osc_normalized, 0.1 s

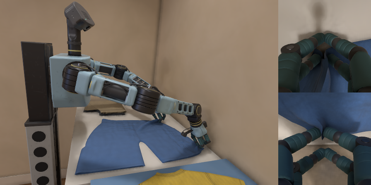R 689 -259 20, 43 0 -90, 1 100 0, 0, tips 18 -11 128, 19 5 126, -19 5 126, -19 -5 126. L 594 68 23, 41 10 -91, 25 -97 0, 0, tips 19 6 132, 19 -6 133, -19 -14 130, -19 11 130. Base. Camera 107 -907 492, 30 92 -26, 95 -29 7

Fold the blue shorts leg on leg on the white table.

[0.000, 0.000, 0.000, 0.000, 0.000, 0.000, 1.00, 0.000, 0.000, 0.000, 0.000, 0.000, 0.000, 0.000, -0.006, 0.000, 0.000, 0.000, 0.000, 0.000, 0.000, 0.000, 0.000, 0.000, 0.000, 1.00, 0.000, -0.070, -0.049, 0.000, 0.094, -0.085, 0.000, 0.100, -0.069, 0.000, -0.095, -0.069, 0.000, 0.000, 0.000]
